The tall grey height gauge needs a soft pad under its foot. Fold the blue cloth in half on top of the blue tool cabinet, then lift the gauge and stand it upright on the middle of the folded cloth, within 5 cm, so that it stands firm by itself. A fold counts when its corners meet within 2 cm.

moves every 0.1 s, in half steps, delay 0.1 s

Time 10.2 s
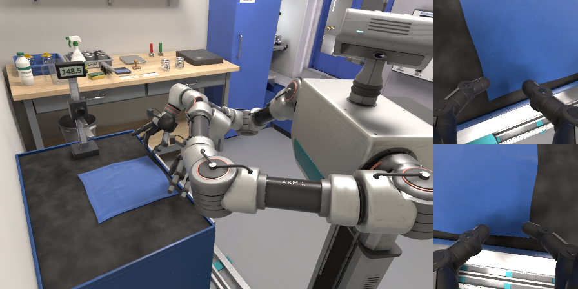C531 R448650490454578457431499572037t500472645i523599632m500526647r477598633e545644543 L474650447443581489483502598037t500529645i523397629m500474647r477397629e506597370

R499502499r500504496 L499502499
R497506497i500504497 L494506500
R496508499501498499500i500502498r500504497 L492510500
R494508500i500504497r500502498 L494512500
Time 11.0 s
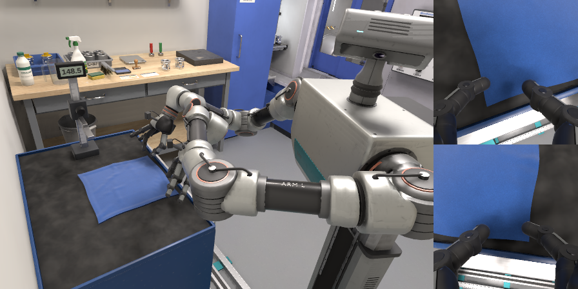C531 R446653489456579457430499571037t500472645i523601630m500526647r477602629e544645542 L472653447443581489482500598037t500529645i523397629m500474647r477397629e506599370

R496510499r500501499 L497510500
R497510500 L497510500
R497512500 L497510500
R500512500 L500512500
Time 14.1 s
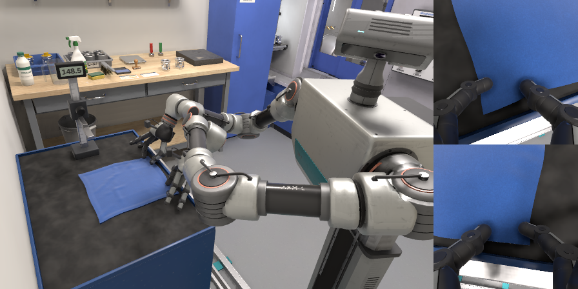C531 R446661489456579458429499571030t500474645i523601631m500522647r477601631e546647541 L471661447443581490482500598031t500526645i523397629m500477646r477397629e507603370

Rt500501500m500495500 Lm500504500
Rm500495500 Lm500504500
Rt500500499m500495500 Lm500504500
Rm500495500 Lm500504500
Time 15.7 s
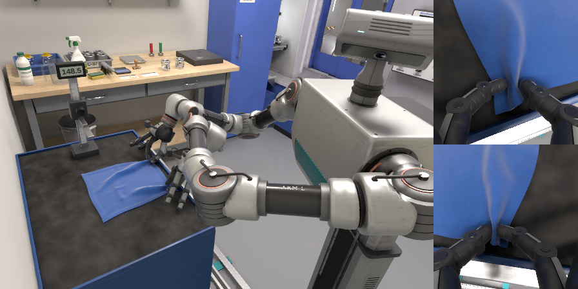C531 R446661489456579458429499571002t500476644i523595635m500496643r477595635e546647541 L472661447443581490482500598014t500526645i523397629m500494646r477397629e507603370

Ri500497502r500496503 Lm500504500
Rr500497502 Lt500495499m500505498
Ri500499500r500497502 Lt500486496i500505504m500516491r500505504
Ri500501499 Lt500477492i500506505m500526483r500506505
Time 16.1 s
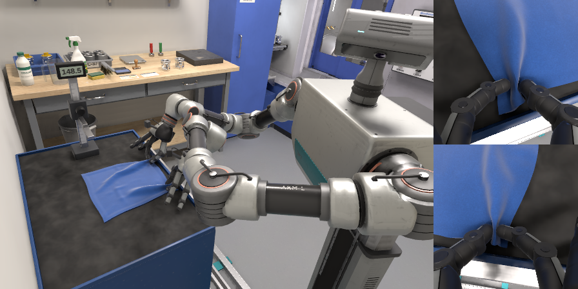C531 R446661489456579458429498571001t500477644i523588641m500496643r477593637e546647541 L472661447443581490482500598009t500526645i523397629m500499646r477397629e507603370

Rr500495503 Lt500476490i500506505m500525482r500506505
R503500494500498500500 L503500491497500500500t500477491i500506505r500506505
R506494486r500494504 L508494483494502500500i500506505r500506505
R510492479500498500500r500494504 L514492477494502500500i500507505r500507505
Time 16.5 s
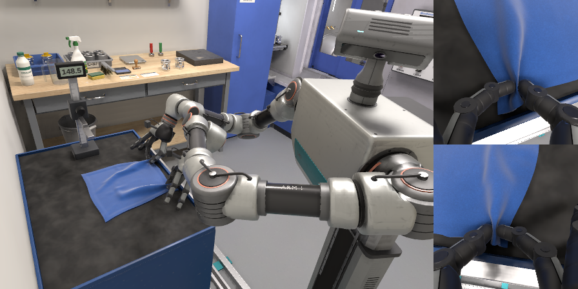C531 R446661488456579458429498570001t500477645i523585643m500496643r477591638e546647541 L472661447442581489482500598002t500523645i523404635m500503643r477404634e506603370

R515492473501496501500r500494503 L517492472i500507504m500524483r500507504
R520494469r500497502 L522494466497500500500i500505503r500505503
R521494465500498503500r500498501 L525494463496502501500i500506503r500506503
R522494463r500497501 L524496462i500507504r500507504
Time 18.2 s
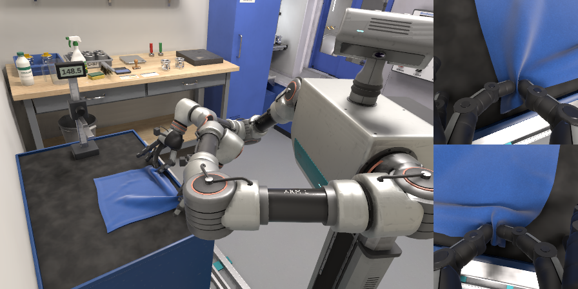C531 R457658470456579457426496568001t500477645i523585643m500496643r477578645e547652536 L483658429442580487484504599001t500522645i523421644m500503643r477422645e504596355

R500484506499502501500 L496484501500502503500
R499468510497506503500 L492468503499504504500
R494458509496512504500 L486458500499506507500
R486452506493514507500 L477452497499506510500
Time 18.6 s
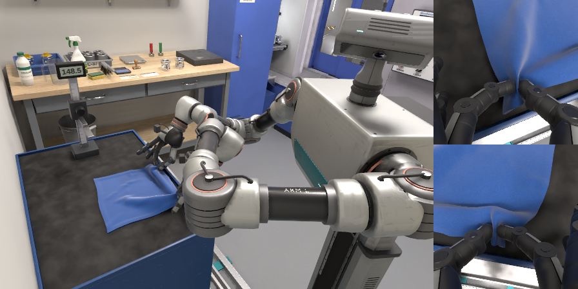C531 R457654471455578457428496569001t500477644i523585643m500496643r477578645e546651536 L482654429441579487485504599001t500522645i523423645m500503643r477422645e503594355

R472452497490518510500 L463452489499504513500
R459456488490520513500 L450456482497502514500
R446470478492520514500 L439470473494502517500
R436484471493520516500t500520493m500479486 L431484468494500517500
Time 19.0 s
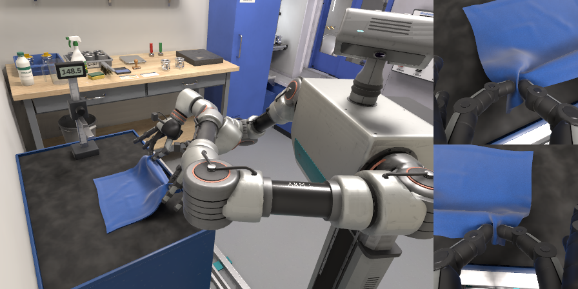C531 R451644471444572459438496578001t500477644i523585643m500496644r477578645e542652533 L474644427433574488488504599001t500522645i523423645m500503643r477422645e503586352

R433504468496520516500t500517494i500504498m500482489r500499500 L429502464496500516500
R436520465497518514500t500519493m500479486 L432520464496500513500
R442532468499514510500t500521492m500476484 L440534466496500510500
R449540472500508506500t500522491m500475482r500501500 L449542469497498506500
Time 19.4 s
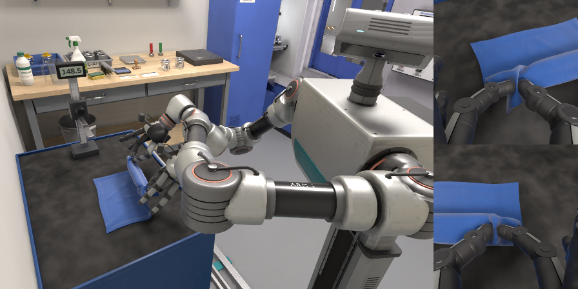C531 R437644464432564465450494586002t500477645i523587642m500497644r477577645e536656521 L459644420425565486487507599001t500522645i523423645m500503643r477422645e503585348

R460544478501506504500 L460546475
R469544483501504501500 L469544480499500499500
R477538489501502499500 L477540486
R484530493 L483532489500500497500
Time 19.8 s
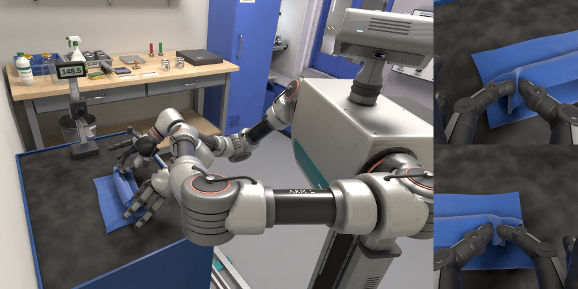C531 R427653459429563468454493588001t500477644i523588641m500497644r477578645e534659512 L450653415424564484486508599001t500522645i523423645m500503643r477422645e503589345

R493518496 L493520493
L499508496
R500502503
R500500503
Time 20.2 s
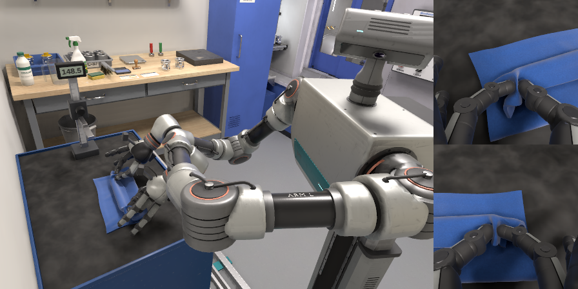C531 R425657457429563468454492588001t500477644i523588641m500497644r477578645e533660510 L448657414425564484486508599001t500522645i523423645m500503643r477422645e503592345

R500500503501500499500 Li500499500m500523484
R499498504501502499500t500516494i500503498m500487490r500506497 L501500496t500484494i500493497m500512491r500494497
R497498506t500504499i500510493m500511500r500514492 L503500494t500496498i500486492m500489500r500483490
R497496509500502500500t500495500m500527502r500518489 L507498493t500505500i500482488m500473503r500483490
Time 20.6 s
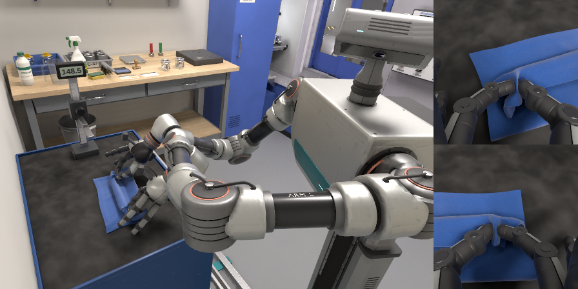C531 R425657458429564469454492589002t500478644i523590640m500498644r477581644e533660510 L448657414425564485486508599002t500522645i523419644m500502643r477419644e503592344

R499494510499502499500t500494501m500530503r500518488 L507498493501498499500t500507500i500486491m500470503r500487491
R503496508499502499500t500492501i500506495m500523502r500513490 L506498497t500508501i500489492m500478503r500488491
R507496507t500496501i500506495m500510501 L507498501t500504501i500493494m500490501
R514496506m500502500 L509496506i500495496m500498500
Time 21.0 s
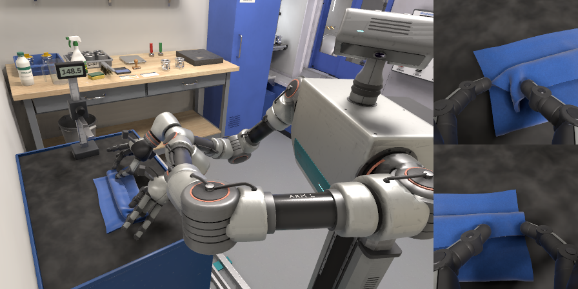C531 R425656460429564470456493589036t500473645i523599632m500526646r477600631e533659511 L449656412426565484486507599036t500527644i523402633m500474646r477401632e503591343

R521498507e511502517 L510496510
R526500508 L510498513
R528500508 L510502516
R524510501 L506510514
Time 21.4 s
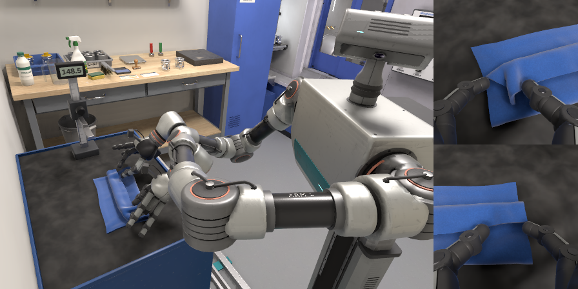C531 R430656461429564470456493589038t500472645i523602629m500527646r477602629e536660514 L451656415426565484486507599037t500528645i523397629m500474646r477397629e503591344

R516518496 L501518513
R496514487 L490514504
R477506483 L480506494
R467502479 L476502487
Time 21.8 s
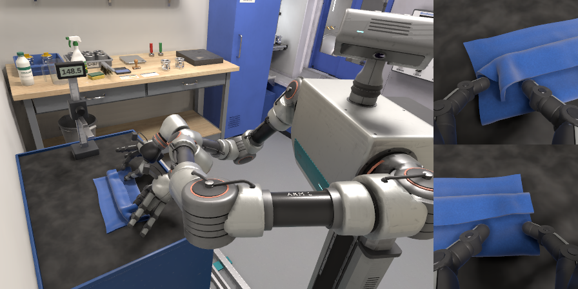C531 R431658460429564470456493589038t500472645i523603629m500527646r477602629e539662513 L450658417426565484486508599037t500528645i523397629m500474646r477397629e503593347

R467500479 L477500486
R467500482 L476500485501500501500
R469500483 L472500483
R473500485 L469500483
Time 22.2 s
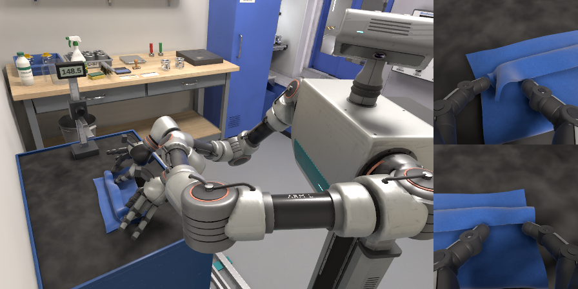C531 R424658456429564470456493589038t500472645i523603629m500527646r477602629e533660508 L445658413425565484485507599037t500528645i523397629m500474646r477397629e503593345

R476500485 L466500480
R477500489 L467500479
R480500492 L470500482
R482504493 L479502485
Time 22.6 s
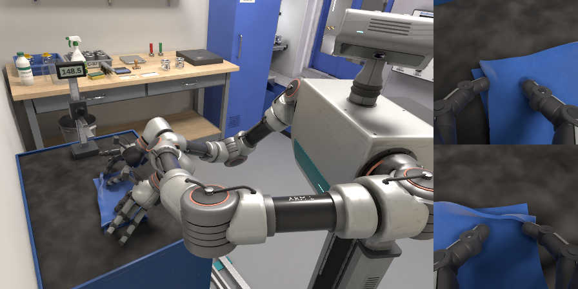C531 R419659453430564470455493589038t500472645i523603629m500527646r477602629e528659504 L438658409426565484485507599037t500528645i523397629m500474646r477397629e503593343

R483506497 L486506486
R486506506e494494506 L496508484
R489504514 L503504483
R490502518 L508502483
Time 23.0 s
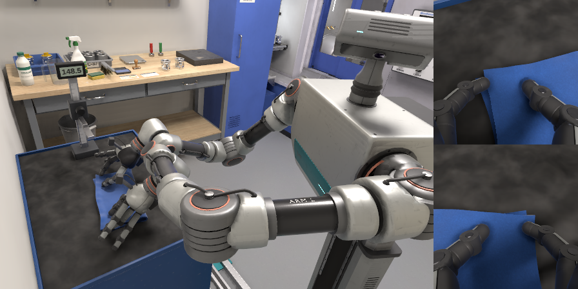C531 R415660453429564470456493589038t500471645i523603629m500527646r477602629e526658503 L435660406425565485486507599037t500528645i523397629m500474646r477397629e504593341

R492498517 L511500483
R492490517t500501499 L511492483
R494482517500500503500 L511482486499500501500
R507472513499500504500 L508470497499500504500
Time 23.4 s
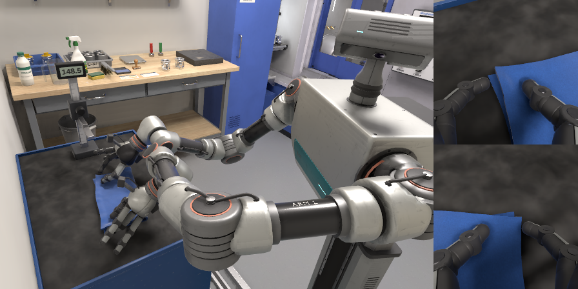C531 R413658457429564470455493589037t500472645i523603629m500527646r477602629e525656506 L438658402425565485486507599037t500528645i523397629m500474646r477397629e504592336

R521466510499500504500 L506464506499500504500
R533466510499500504500 L503462514499500504500
R541468507499500504500 L500460517499500504500
R548468505497500506500 L497460520499500504500
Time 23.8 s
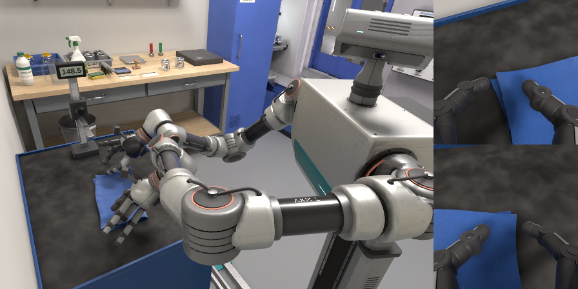C531 R419651459427561469456492589037t500472644i523603629m500527646r477602629e527657509 L439650404423562484486507599037t500528645i523397629m500474646r477397629e504588336

R547468504e524506521 L497464520499500504500
R528480503499500501500e513500515 L499478513499500504500
hold
hold
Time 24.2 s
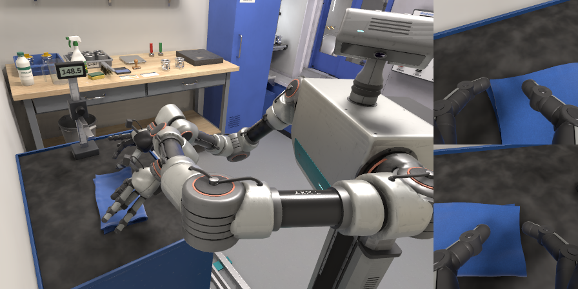C531 R426646460425559469456492590037t500472644i523603629m500527646r477602629e532658512 L438644407421559484486508599037t500528645i523397629m500474646r477397629e503585339

hold
R500500500 L500500500
hold
L501498501
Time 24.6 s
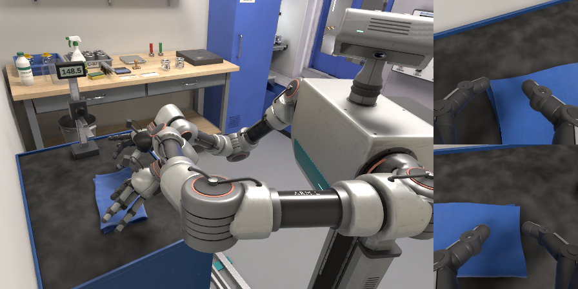C531 R426646460425559469456492590037t500472644i523603629m500527646r477602629e532658512 L438644407421559484485508599037t500528645i523397629m500474646r477397629e503585339

R501500501
hold
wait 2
Rt500497501i500499501m500502501r500499501
Rt500487504i500492506m500513503r500492506
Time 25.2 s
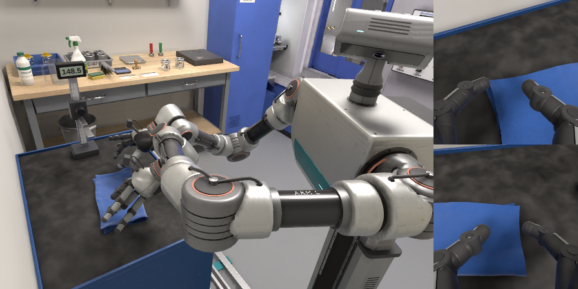C531 R426646460425559468456492590037t500472644i523603629m500527646r477602629e532658513 L438644407421559484486508599037t500528645i523397629m500474646r477397629e503585339

Rt500473505i500483512m500527504r500482513
Rt500461501i500477514m500540500r500479514
Rt500465498i500479511r500479512
Rm500519496
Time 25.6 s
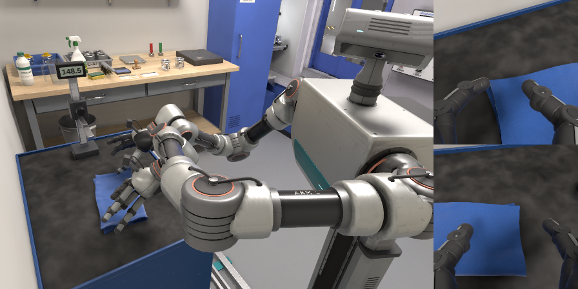C531 R426646460425559468456492590097t500444649i523584642m500559650r477585641e532658513 L438644407421559484486508599037t500528645i523397629m500474646r477397629e503585339

Rt500487497m500510497
Rt500491497
Rt500494498
R499492516t500503499i500493501m500494500r500494501 L500498497
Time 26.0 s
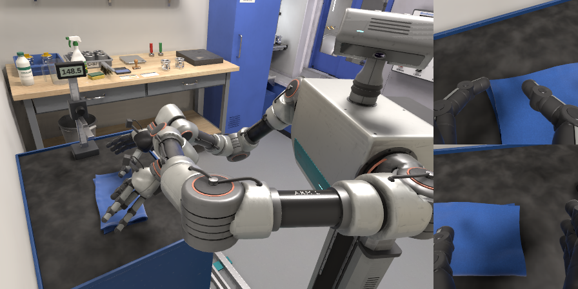C531 R426646460425559468456492590126t500426646i523574646m500573647r477575646e532658512 L438644407421559484486508599037t500528645i523397629m500474646r477397629e503585339

R496478544499500499500t500510499i500488500m500488500r500488500 L500494494
R492464568497500497500t500511500i500488500m500489500r500488500 L500490489503500500500
R488456581499500496500t500509499i500489499m500490499r500490499 L500488483
R483448582499500496500t500507500i500489500m500489500r500489500 L500488477501500501500
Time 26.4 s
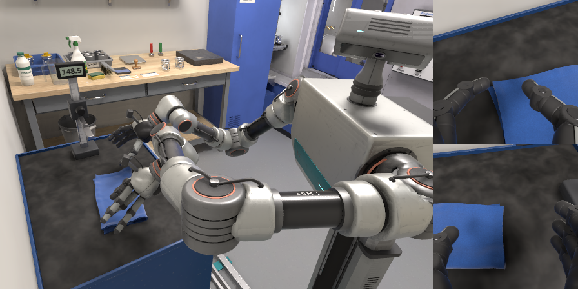C531 R425640471426559468456494590109t500435645i523562647m500562647r477562647e532655518 L438643405421560484485507599037t500528645i523397629m500474646r477397629e504584337

R479438578t500506500i500488500m500489500r500489500 L500488475501500501500
R475434574499498499500t500507500i500488500m500488500r500488500 L498488473503500500500
R471428567497498500500t500507499i500488500m500489500r500489500e471446538 L498488470503500500500
R468424561496496501500t500508499i500495500m500490500r500489500 L501490467503500500500
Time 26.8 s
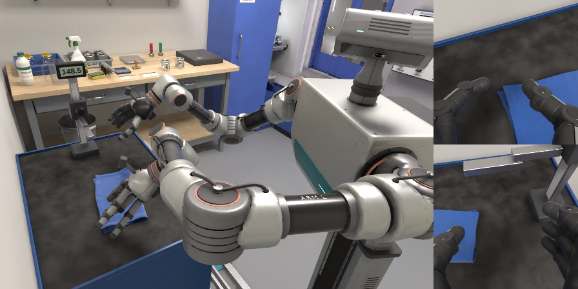C531 R420627487427560466455496589088t500442646i523548647m500548647r477549647e527646527 L438640400421559486486505599037t500528645i523397629m500474646r477397629e505582331

R464422557497496503500t500509499i500495500m500495500r500495500 L501492465503498500500
R462420553497496503500t500510500i500496500m500496500r500496500 L500492463504500501500
R461420548496494504500t500511500m500498500 L498492459504500501500
R462424547496494504500t500504500i500497500m500496500r500496500 L498494456
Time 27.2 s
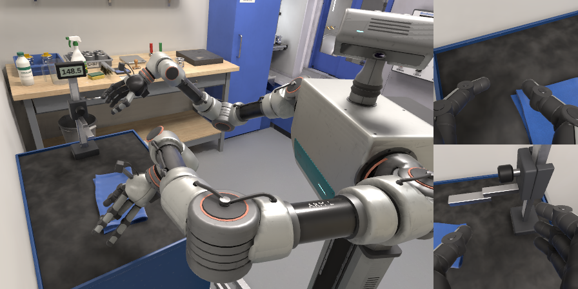C531 R412609499428558462452498588072t500452645i523541647m500541647r477542647e519633532 L438638392420559487485502599037t500528645i523397629m500474646r477397629e507581323

R463432543494494506500t500499500i500499500m500499500r500499500 L500494458503500500500
R468442538494494506500t500503500 L500494460503500500500
R472450534494496503500t500508500i500497500m500497500r500497500 L500494460503500500500
R482466524496498501500t500502500i500501500m500501500r500501500 L500496469
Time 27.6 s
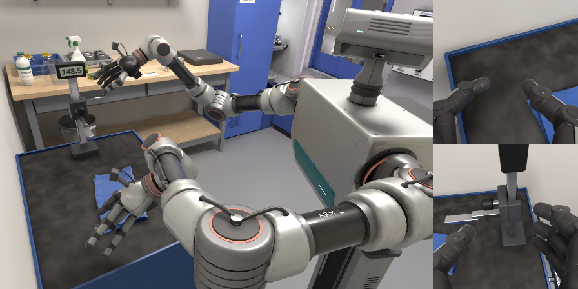C531 R405595508428554456448500585066t500455645i523540647m500539647r477540647e512622533 L438637383420559488485500599037t500528645i523397629m500474646r477397629e510580314

R493486510t500503500i500499500m500499500r500499500
Rt500499500i500501500m500502500r500501500
Rr500501500
hold
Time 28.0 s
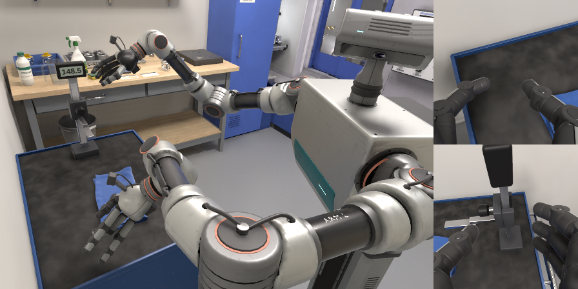C531 R403592510428553455447501585063t500458645i523539647m500539647r477539647e510618533 L438636380420559488485500599037t500528645i523397629m500474646r477397629e512580311

hold
R499498499
R499500499 L500502497
R499502499
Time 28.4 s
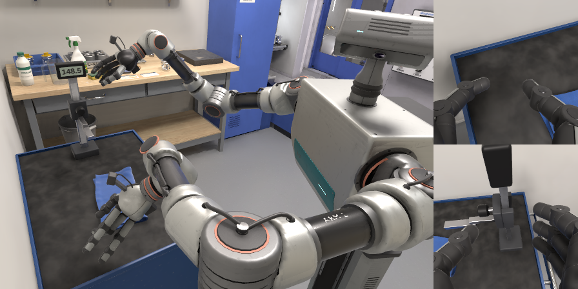C531 R403592510428553455447500585064t500458645i523539647m500540647r477540647e510618533 L438636380420559488485500599037t500528645i523397629m500474646r477397629e512580311

hold
hold
hold
R483502492500498503500t500505500i500495500m500495500r500495500
R466504480499496504500
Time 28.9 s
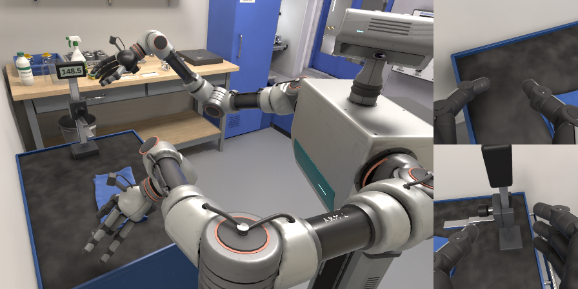C531 R402592510428553455447500585064t500458645i523539647m500540647r477540647e510618533 L438637380420559488485500599037t500528645i523397629m500474646r477397629e512580310

R456506473499496504500t500505500i500495500m500495500r500495500
R455506472499498504500t500505500i500495500m500495500r500495500
R457506472499500504500t500505500i500495500m500495500r500495500
R460502475499500504500t500505500i500495500m500495500r500495500 L500500500
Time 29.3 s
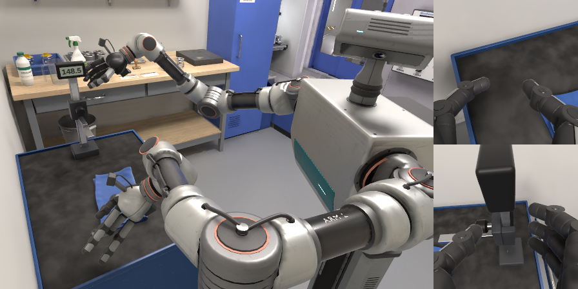C531 R393594504428550452445500583052t500464645i523533647m500534647r477534647e505616527 L438637380420559488485500599037t500528645i523397629m500474646r477397629e512580310

R466500478t500505500i500495500m500495500r500495500
R472500480t500505500i500495500m500495500r500495500
R476500485t500505500i500495500m500494500r500494500
R482500487t500506500i500495500m500494500r500495500
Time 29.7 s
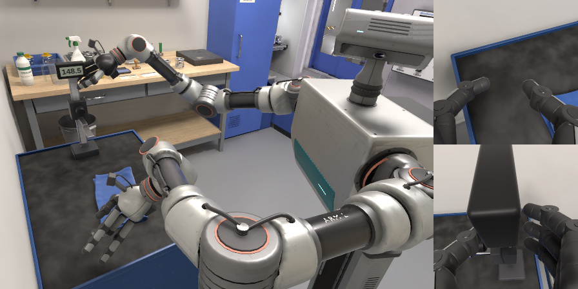C531 R386594500427549452445499583041t500469645i523528647m500528647r477528647e500612521 L438637380420559488485500599037t500528645i523397629m500474646r477397629e512580311

R490498493t500506500i500495500m500494500r500495500
Rt500506500i500495500m500494500r500494500
Rt500506500i500495500m500494500r500494500
Rt500506500i500495500m500494500r500494500
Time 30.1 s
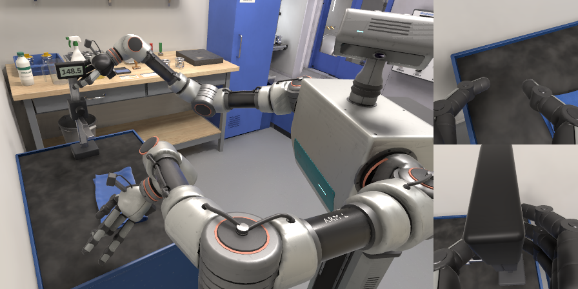C531 R384594498427549452445499583028t500475645i523522647m500521647r477521647e499611519 L438637380420559488485500599037t500528645i523397629m500474646r477397629e512580311

Rt500506500i500495500m500494500r500494500
Rt500506500i500495500m500494500r500494500
Rt500506500i500495500m500494500r500494500
Rt500506500i500495500m500494500r500494500
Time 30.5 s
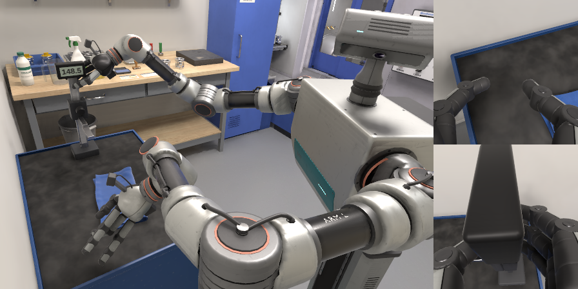C531 R384594498427549452445499583015t500482645i523516647m500514647r477515647e499611519 L438637380420559488485500599037t500528645i523397629m500474646r477397629e512580310

R500500500t500501500i500495500m500494500r500494500
Ri500494499m500499499r500499499
Ri500494499
Ri500494499r500500499
Rt500503499i500499500m500498500r500499500
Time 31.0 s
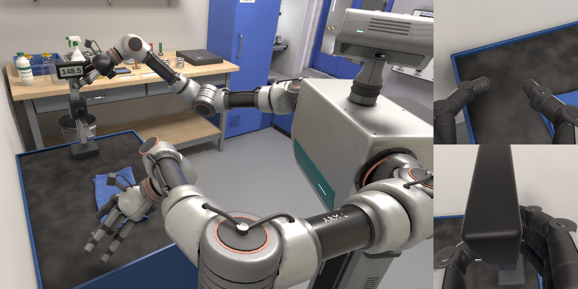C531 R384594498427549452445499583012t500482646i523512647m500512647r477512647e499611519 L438637380420559488485500599037t500528645i523397629m500474646r477397629e512580310

Rt500511496i500495498m500494498r500495498
Rt500518492i500491496m500490496r500490496
Rt500523489i500487494m500487495r500487495
hold
Rt500516493i500491496m500491496r500491497
Rt500515493r500492497
Rm500491497
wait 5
R503498500
hold
Rt500516493i500490496m500490496
Rt500515494i500491496m500491496
R503492500t500517492i500490495m500490495r500491496
R503482500t500519491i500489495m500489495r500490496
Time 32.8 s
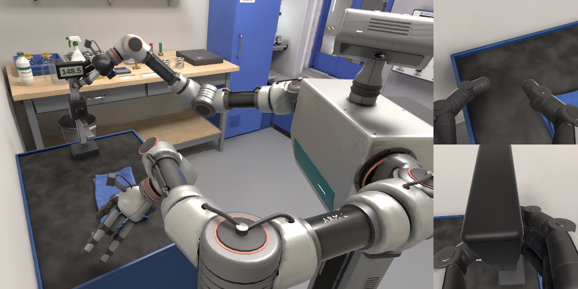C531 R384594498427549452445499583009t500484645i523511647m500511647r477511646e499611519 L438637380420559488485500599037t500528645i523397629m500474646r477397629e512580310

R504470499t500522490i500488495m500488495r500488495
R506456497
R511444491499498504500t500522489r500489495 L504496499501500501500
R523432483499496504500
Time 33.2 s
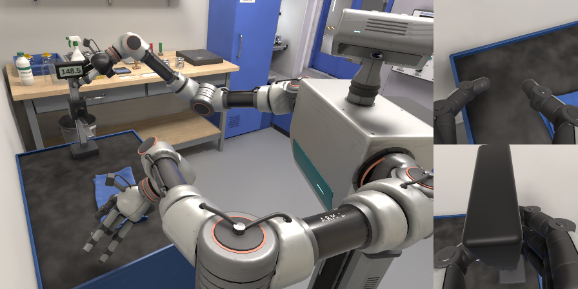C531 R383593498428550452445500583008t500484645i523511647m500511647r477511647e498609519 L437637380421560488485500599037t500528645i523397629m500474646r477397629e512580310

R538426476499494504500
R545434466499492504500
R548454457497490503500
R549470450499490501500
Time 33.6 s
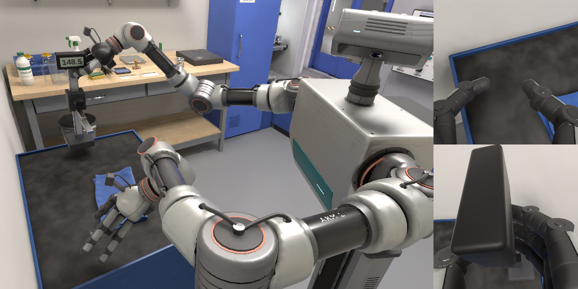C531 R387582493429549449441500581009t500485645i523509646m500511647r477513647e497606518 L437637380420559489485499599037t500528645i523397629m500474646r477397629e512580310

R552472447499488501500
R556472443499486501500
R559474440500486503500
R559476440499486504500
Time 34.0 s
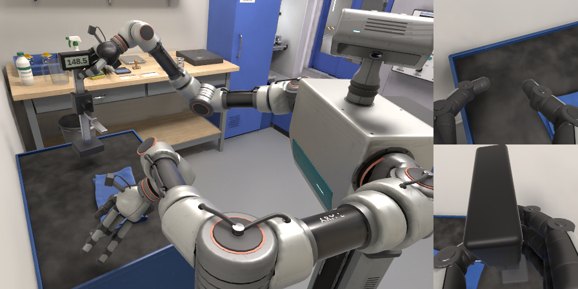C531 R397580482434549443435501576008t500485644i523511647m500511647r477512647e498610518 L437637380420559489485499599037t500528645i523397629m500474646r477397629e512580310

R558480442497486503500
R555484442499486501500e506516497
R558484442499486501500e504516496
R558484442499486501500e504516493
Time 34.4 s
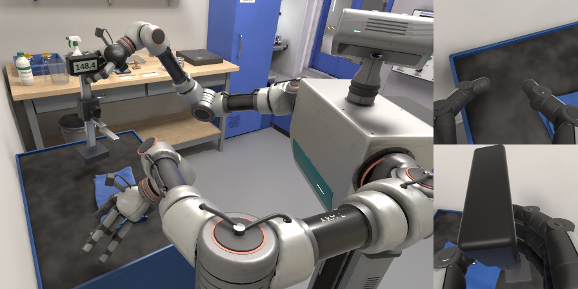C531 R407579469440549437428500569008t500485645i523510647m500511647r477513647e499615516 L437637380420559489485499599037t500528645i523397629m500474646r477397629e512580310

R558484442500486503500e503516489
R558486442500486503500e501516487
R555490442499486501500e501516487
R552490445499488501500e501514487
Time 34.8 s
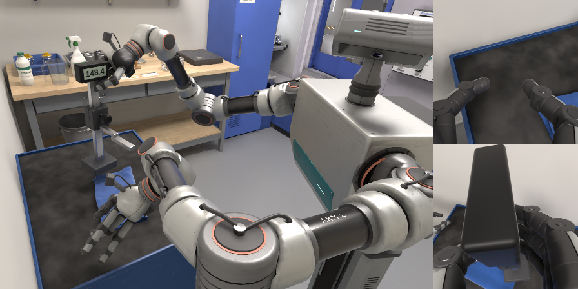C531 R418579456446549431421500562008t500485645i523510647m500511647r477513647e499619514 L437637380420559489485499599037t500528645i523397629m500474646r477397629e512580310

R551494449499488501500e501514487
R548498454499488501500e504518487
R541502462499490501500e506520489
R534508469500492503500e508522494
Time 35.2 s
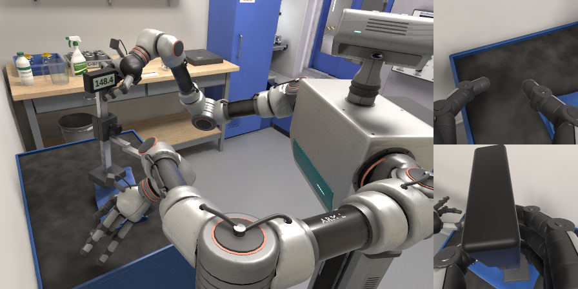C531 R427581444453549427416501554008t500485645i523511647m500511647r477512647e500622511 L437637380420559489485499599037t500528645i523397629m500474646r477397629e512580310

R528516477500494503500e511524497
R521518487499496501500e513524501
R514518494e514524503
R511514500e513520504
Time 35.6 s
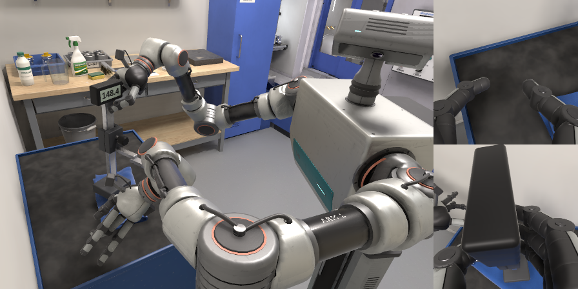C531 R432587438456549425414501551008t500485645i523511647m500511647r477512647e502627509 L437637380420559489485499599037t500528645i523397629m500474646r477397629e512580310

R511508500e511516506
R510504501e509512506
R507502501e507508504
Re504506501
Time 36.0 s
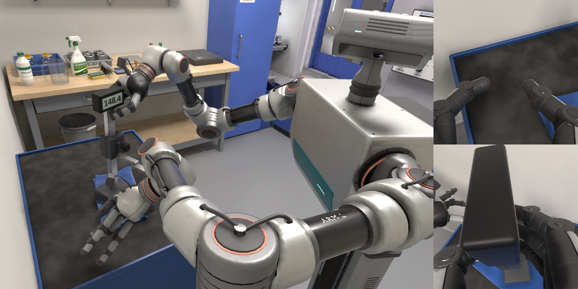C531 R433591438456548424414500551008t500485644i523510647m500511647r477512647e504631510 L437637380420559489485499599037t500528645i523397629m500474646r477397629e512580310

hold
R503500500
hold
R500510497t500511496i500494498m500494498r500493498
